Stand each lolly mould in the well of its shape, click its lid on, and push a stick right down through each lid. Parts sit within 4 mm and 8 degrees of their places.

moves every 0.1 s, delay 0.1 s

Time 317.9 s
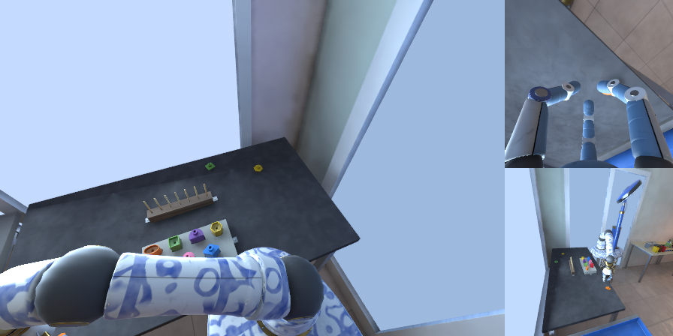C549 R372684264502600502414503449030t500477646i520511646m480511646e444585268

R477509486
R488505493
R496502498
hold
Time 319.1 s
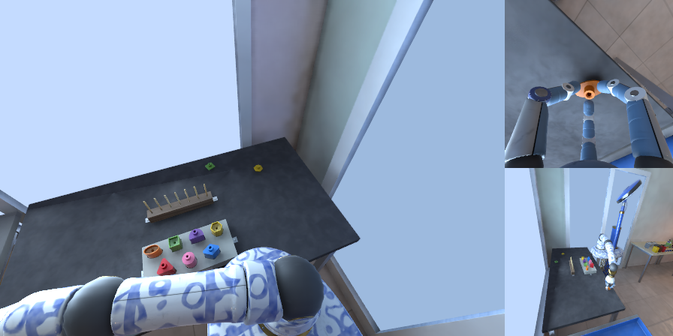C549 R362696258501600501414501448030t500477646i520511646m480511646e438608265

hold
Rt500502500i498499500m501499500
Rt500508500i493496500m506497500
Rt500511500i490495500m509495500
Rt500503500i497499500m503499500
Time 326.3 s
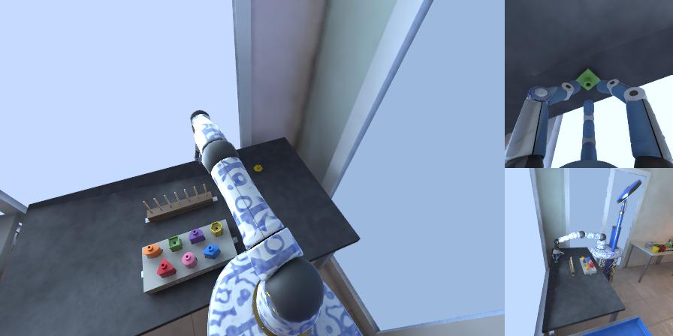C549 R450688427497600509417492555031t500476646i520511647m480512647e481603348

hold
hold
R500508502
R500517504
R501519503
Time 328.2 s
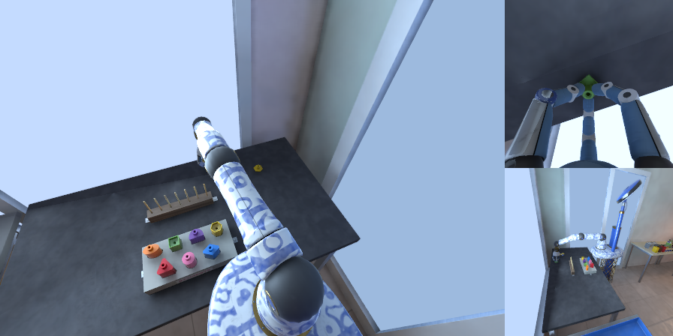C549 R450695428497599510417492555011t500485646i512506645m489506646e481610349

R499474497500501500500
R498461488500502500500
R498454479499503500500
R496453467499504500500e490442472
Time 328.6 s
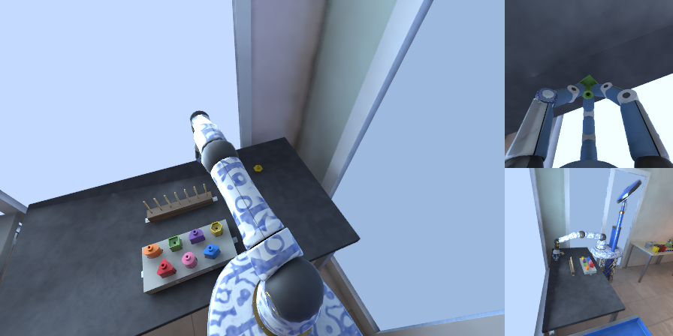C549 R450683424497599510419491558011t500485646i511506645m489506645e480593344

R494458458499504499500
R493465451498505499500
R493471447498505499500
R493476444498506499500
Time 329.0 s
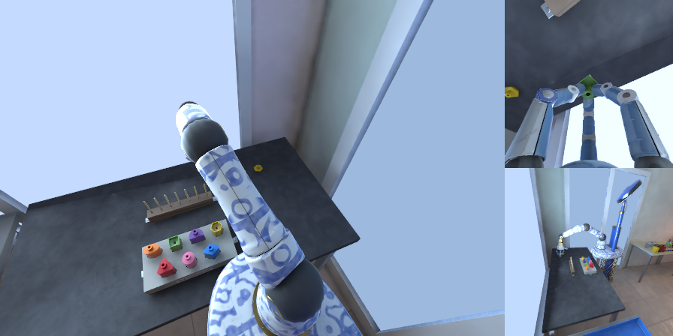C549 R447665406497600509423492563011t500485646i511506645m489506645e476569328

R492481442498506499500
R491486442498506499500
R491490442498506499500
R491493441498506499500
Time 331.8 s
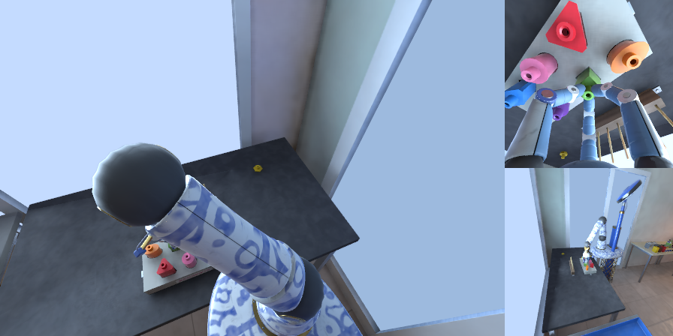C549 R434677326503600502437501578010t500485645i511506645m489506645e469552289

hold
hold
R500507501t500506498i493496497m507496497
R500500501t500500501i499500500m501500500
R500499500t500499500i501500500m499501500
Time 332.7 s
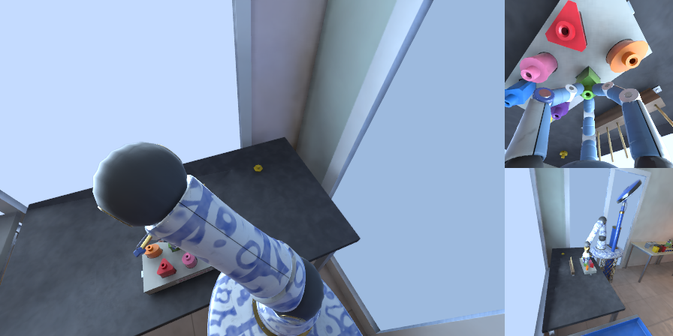C549 R434676325504600502437501578016t500482645i513508645m487508645e470552288

R504477505t500494501i506504501m493504501
R516480521t500497501i505503501
R529488538t500499501i503502501
R535497547
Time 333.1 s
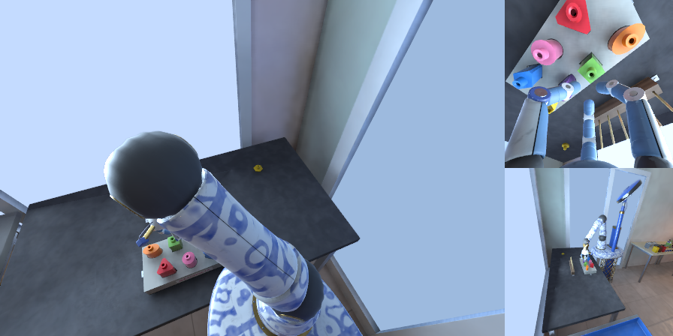C549 R439669332503600502437501578029t500477646i519511646m481511646e475548289

R537502549e507503525
R537505549500500500500e506505527
R537506549e507507530
R537507549500499501500m499500500e508509532
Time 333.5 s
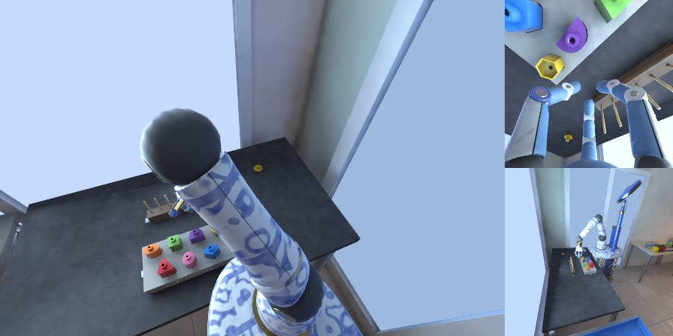C549 R458670356503600501437501578030t500477646i520511646m480511646e480549304

R538508549
R538509549
R537509549
R537510548500500500500
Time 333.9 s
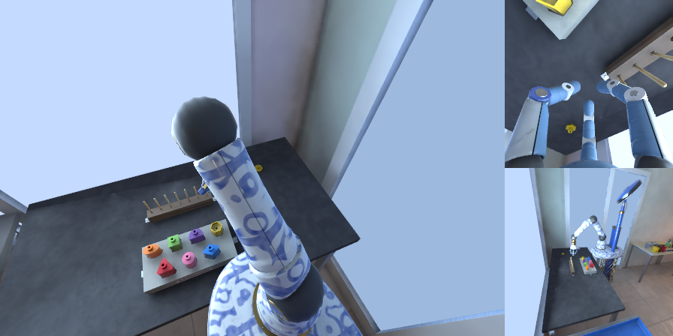C549 R475674377502600500437501577030t500477646i520511646m480511646e485555319

R537511548500500501500
R537512548
R536512548
R536512548
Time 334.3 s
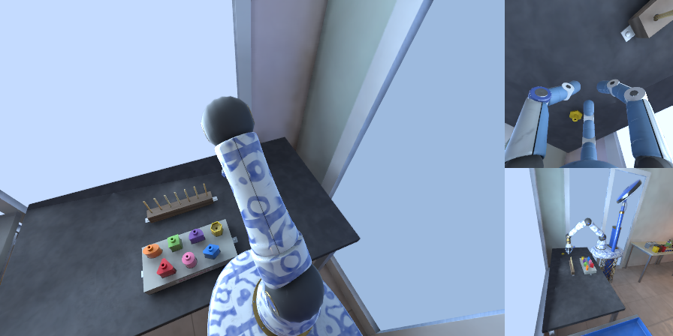C549 R491679398501600499436501577030t500477646i520511646m480511646e492566335

R536514547
R534515545501500501500e518535530
R530515541
R522513530
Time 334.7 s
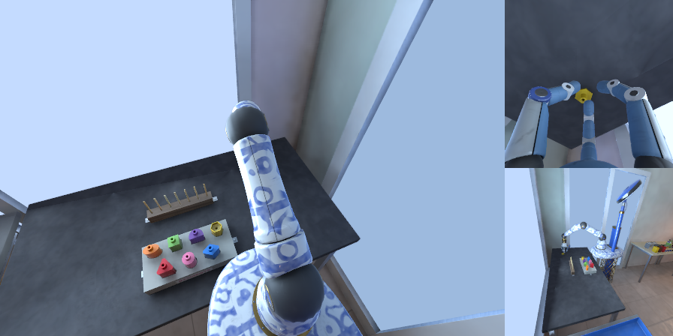C549 R505685416501600499436501577030t500477646i520511646m480511646e499577346

R515509520501500500500
R507505510
hold
hold
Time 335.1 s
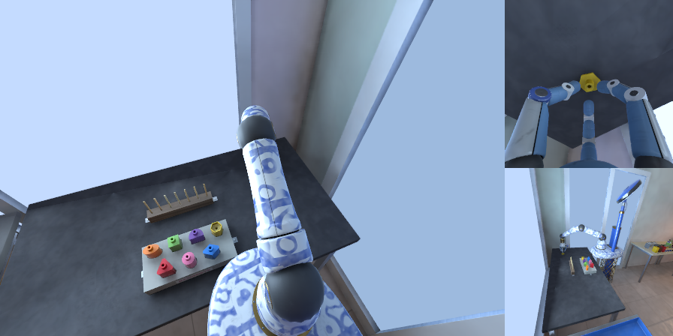C549 R510688423501600499436501577030t500477646i520511646m480511646e504587352

hold
R500508502
R501515503
R501516502
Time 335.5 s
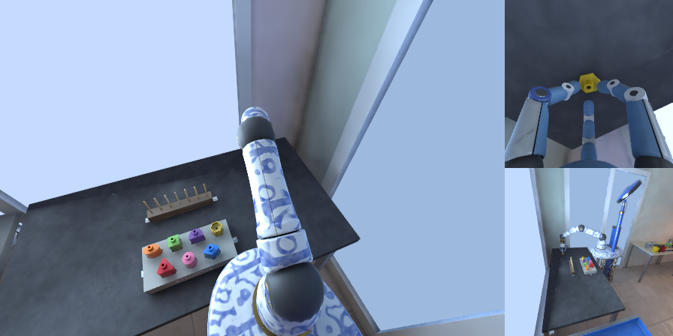C549 R511692424501600499436501577030t500477646i520511646m480511646e504589353

R500513501
R499508500
hold
hold
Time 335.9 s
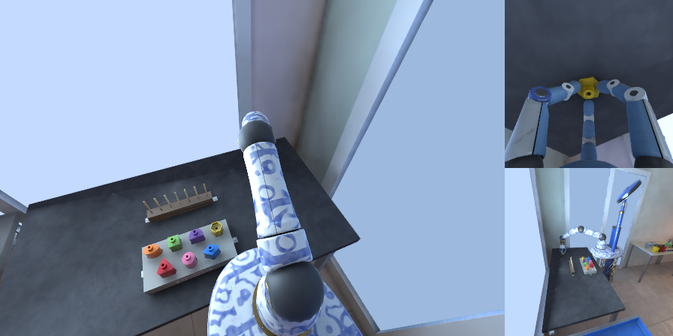C549 R510695424501600500436501577030t500477646i520511646m480511646e504592354

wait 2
Rt500503500i498499500m502499500
Rt500508500i493496500m507496500
Rt500512500i490494500m510495500
Rt500501499i498499499m502499499
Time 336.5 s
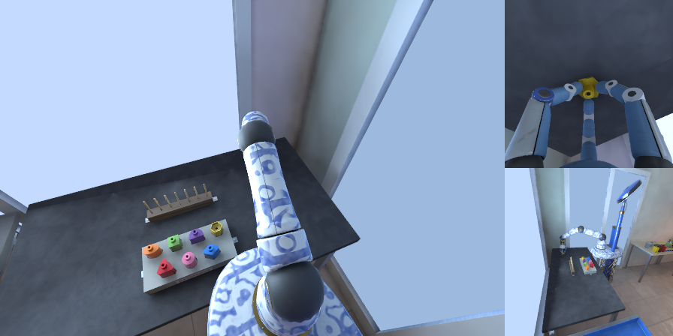C549 R510695424501600500436501577021t500482647i516509647m483509647e504592354

Rt500506497i492496496m508496496
Rt500510495i487493493m513493493
R500499498t500513495i484491492m516491492
R497493492
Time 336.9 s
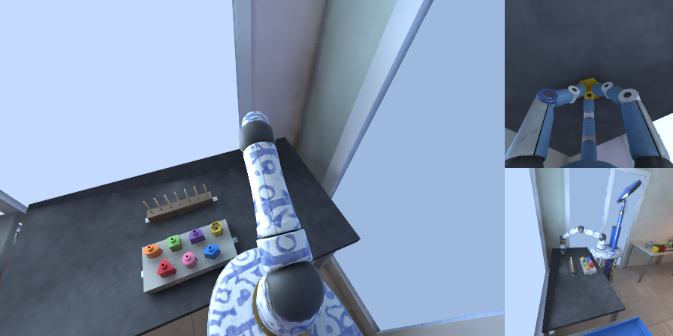C549 R510695424501600500436501577011t500487645i512507645m488507645e504591354

R493487484500499500500m515491491
R486483470500496500500
R480481457500494500500
R477480450500493500500
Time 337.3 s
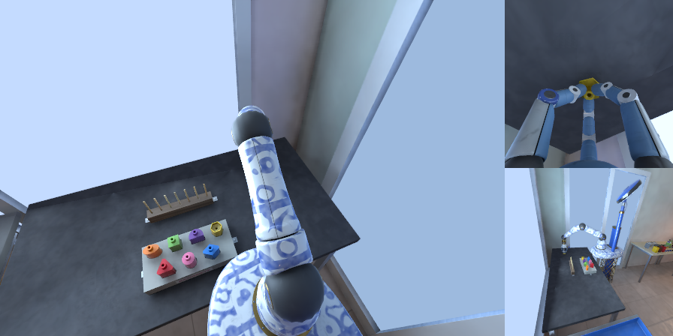C549 R505688411500600501432500574011t500487646i512506646m488507646e500577346

R476480448499491499500
R476481448499490499500
R476482448499490500500
R476482447499490500500
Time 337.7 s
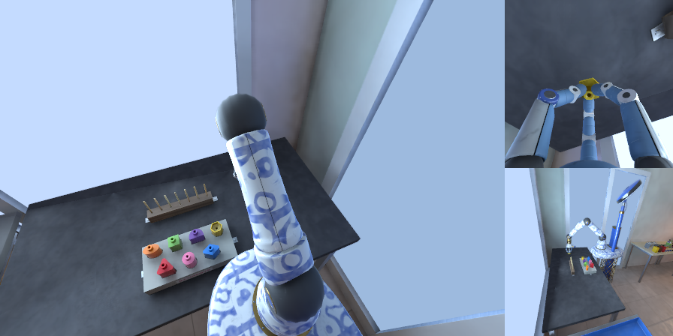C549 R494680389500600501423500563011t500487646i512506646m488507646e496559331

R476482447498490500500
R475483446498489500500e493475462
R475485447499490500500e495478462
R475486447499491499500
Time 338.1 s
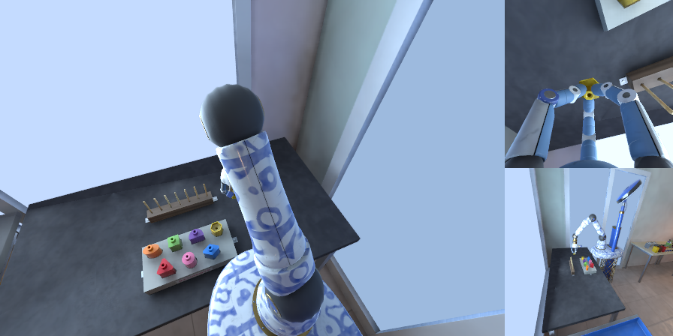C549 R483673365500600501414500551011t500487646i512506646m488507646e494548314

R475488447499491499500
R477493450499493500500
R479497454499495500500
R484501466499497500500i485493491m515492491
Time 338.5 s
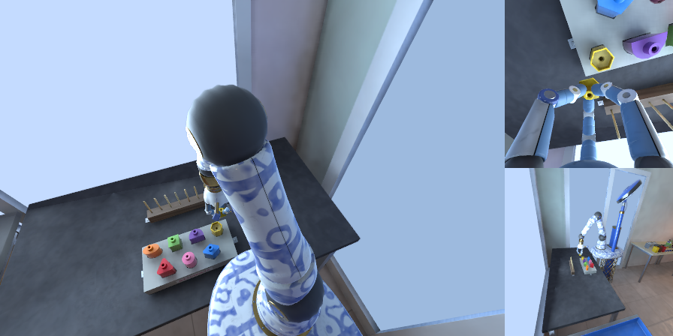C549 R473670343501600501409500541011t500487646i512506646m488507646e494541300

R489504478
R495504489
R499501497
hold
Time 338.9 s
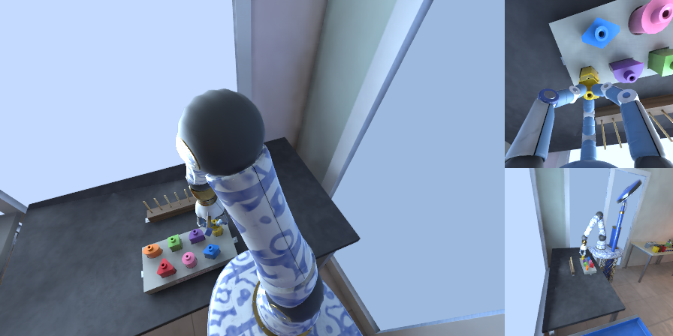C549 R470671337501600500409500541011t500487646i511507646m488507646e493541298

hold
R500504501499501498500
R500508501498501497500
R500511501499501498500
R501512500500501499500
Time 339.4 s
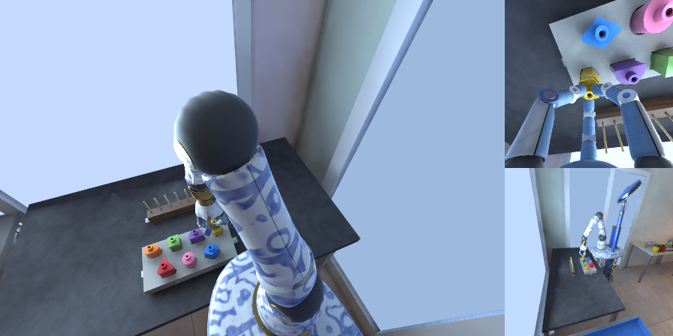C549 R470673338503600498409504541011t500487646i511507646m488507646e490543300

R501511499
R500510500
R500512500
R500515500i487492492
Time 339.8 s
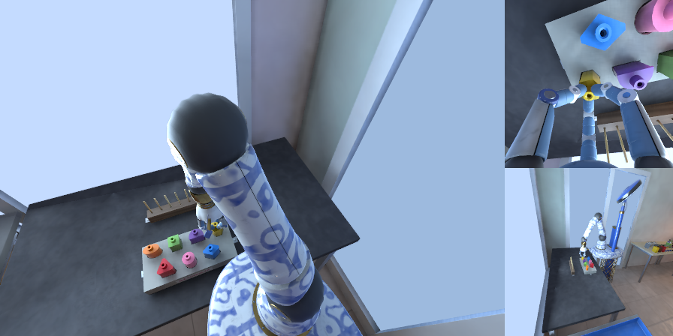C549 R470677338504600499409504542010t500487645i511506645m488507645e487545303

R500514501
R500514501
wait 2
R500507501t500505498i493496497m507496497
R500501501t500499500i499500500m501500500
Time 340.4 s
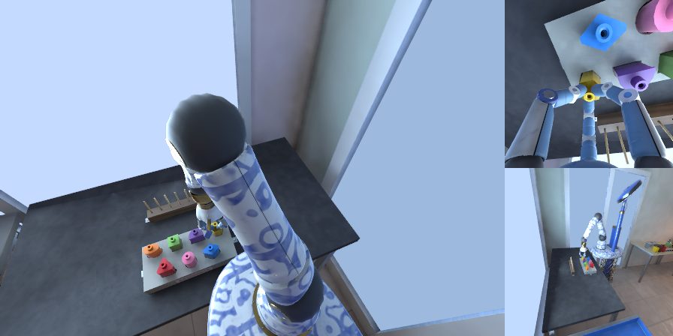C549 R470677338504600499409504542010t500487645i511506644m488507644e487545303

R500499501i500501500m499501500
Rt500499500i501501500m499501500
Rt500499500i501501500m499501500
R500499500t500498500i502501500m498501500
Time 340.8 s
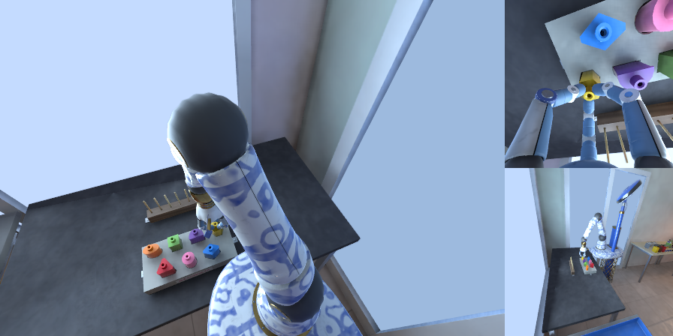C549 R470677338504600499409504542014t500485645i513507645m486508645e488544302

R499488502500499500500t500497500i502502500m497502500
R497478508500496500500i502501500m498501500
R490477526500486501500m500501500
R483481544499475501500t500497501i502501501m499501501
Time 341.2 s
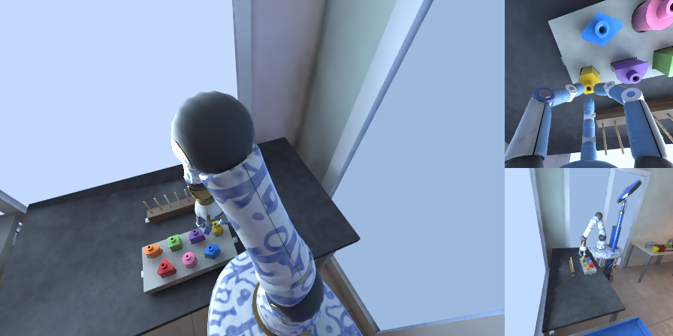C549 R469670341504600499407504537020t500482645i515509645m484509645e491543301

R480486551499468501500t500496501i503502501m498501501
R481490551500465502500i503502501m497501501e494514526
R481493550501466502500m498501501
R481495548501470502500i502501501
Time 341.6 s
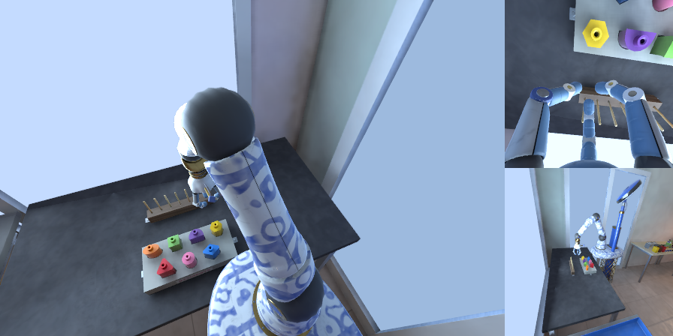C549 R461664363502600499401502489026t500479646i518510646m482510646e489549312

R485499538501480502500
R490502525501490501500
R495502513t500499500
hold
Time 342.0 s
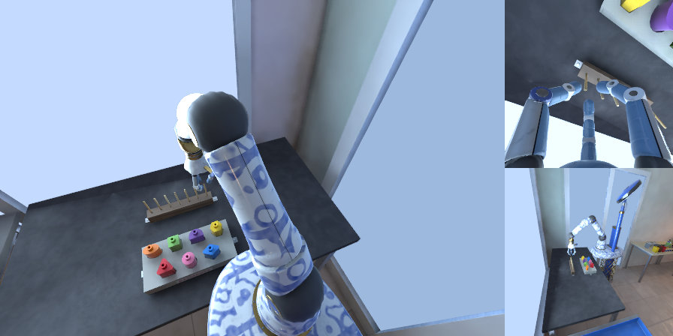C549 R455664377501600499407501464028t500478646i519511646m481511646e488555320

hold
hold
R500511500t500502500i498499500m502499500
R501520501500500501500t500501499i498499499
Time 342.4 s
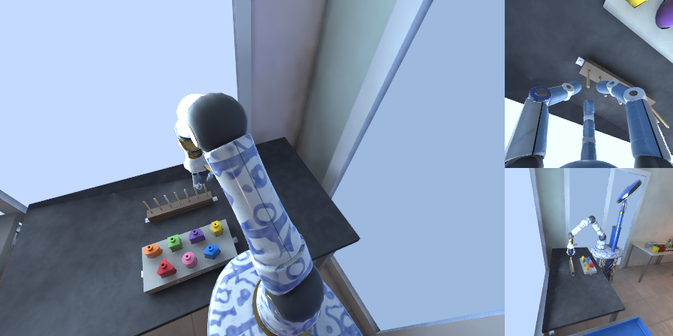C549 R455665378501600500407501464028t500477646i519511646m481511646e487555321

R501522501t500505498i492496497m507496497
R501518500t500500501i500501500m499500500
R500510499t500503499i496497498m504497498
Rt500499502i502501502m499501502
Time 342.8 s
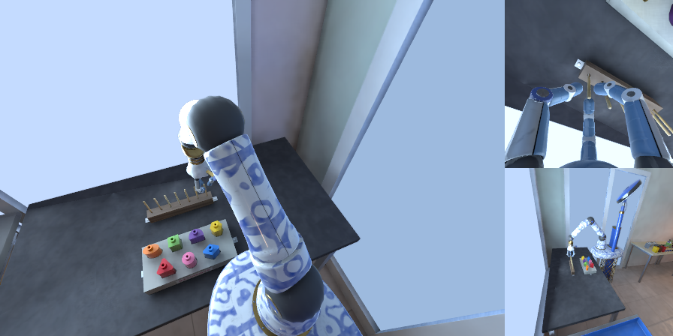C549 R455674378500600500407500464021t500480646i515509645m484509645e486558324

R500500500t500501500i499499500m501500500
Rt500506498i493496497m507496497
Rt500503500i498499501m501499501
Rt500503501i499499502m501499502
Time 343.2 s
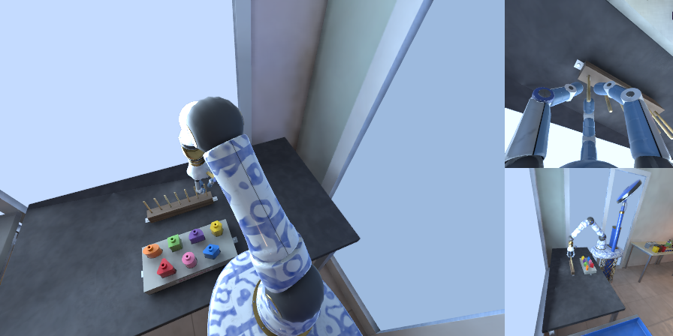C549 R455674378500600500407500464013t500484645i512507644m488507644e486559324

Ri500500502m500500502
Rt500503501i497498501m503498501
Rt500504500i496498500m504498500
Rt500505500i495497500m505498500
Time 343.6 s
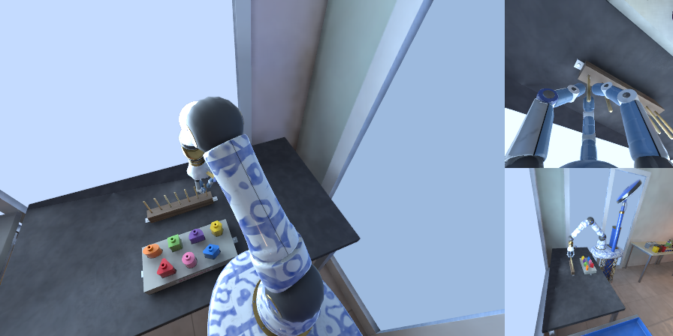C549 R455674378500600500407500464010t500486647i511506647m489506647e486559324

Rt500505500i495497500m505497500
Rt500505500i495497500m505497500
Rt500501499i498499498m502498498
Rt500504497i493496495m506496495
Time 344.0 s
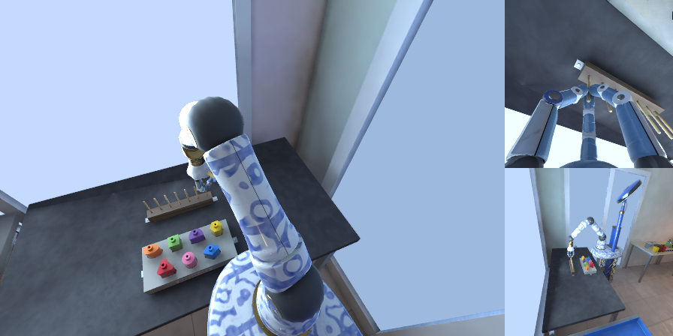C549 R455674378500600500407500464002t500490647i508504648m492505648e486558324

Rt500508495i490494493m510494493
Rt500509495i489494493m511494493
R500498500
R500488500
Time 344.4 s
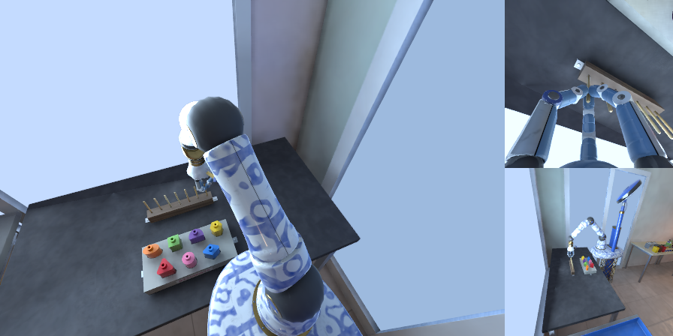C549 R455674378500600500407500464001t500491646i507504646m493504646e486559324

R500476500t500508496i490494494
R500467499
R501463497
R504468482
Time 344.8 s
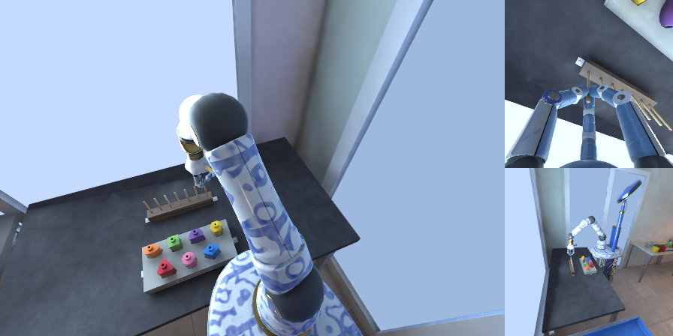C549 R455664378500600500407500464001t500491646i507504646m493504646e488554321

R508475465
R510478452
R512481446
R513484444
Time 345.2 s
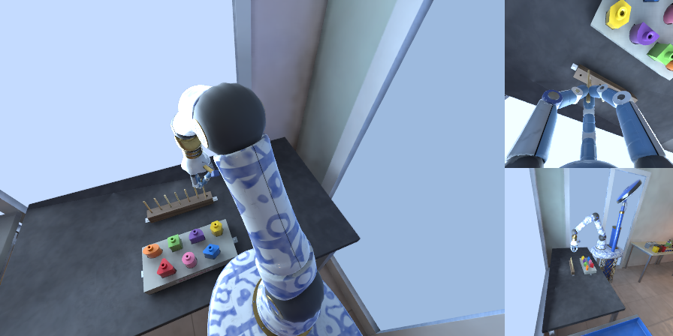C549 R458651361500600501407500464001t500491646i507504646m493504646e498541303

R513486443
R513488442
R513490443
R512495447
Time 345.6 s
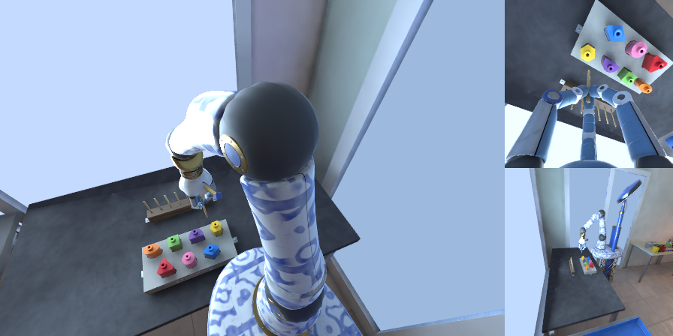C549 R464645336499600501407500464001t500491646i507504646m493504646e511534286

R510500452
R508505463
R505508476
R502506489
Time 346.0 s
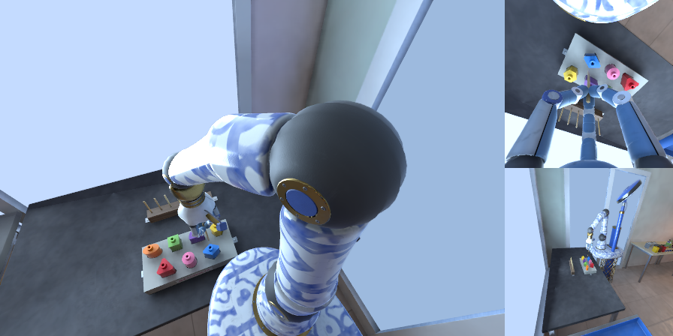C549 R467645319500600501407500464001t500491646i507504646m493504646e518533278

hold
Ri491493494
hold
hold
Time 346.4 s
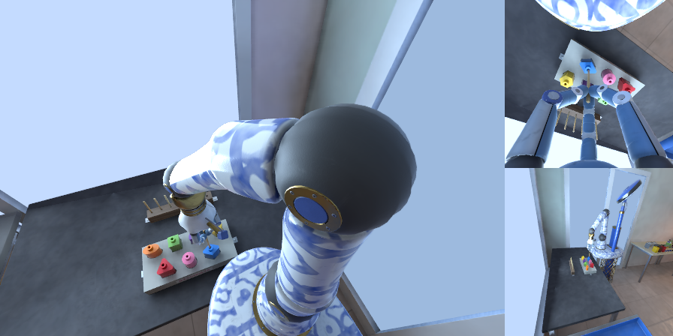C549 R468647316500600500407500464001t500491646i507504646m493504646e518533278

R499503501500500499500
R498507502
R498510501
R500510500
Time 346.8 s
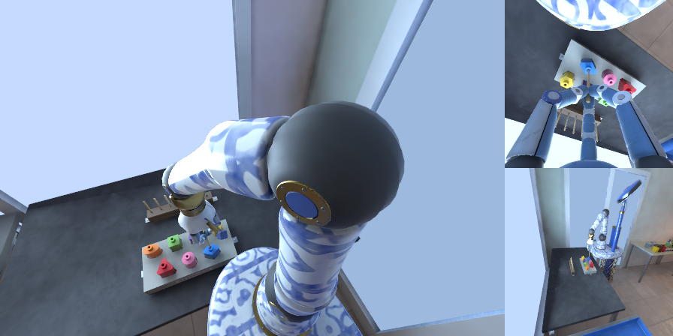C549 R467649317501600500407501464001t500491646i507503646m493504646e515533280

R501507500
hold
hold
hold
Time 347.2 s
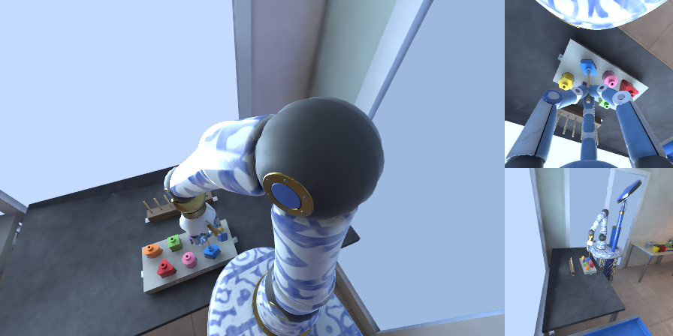C549 R468651317501600500407501464001t500491646i507503646m493504646e514533281

R500510500
R500521500
R500528500
R500531500
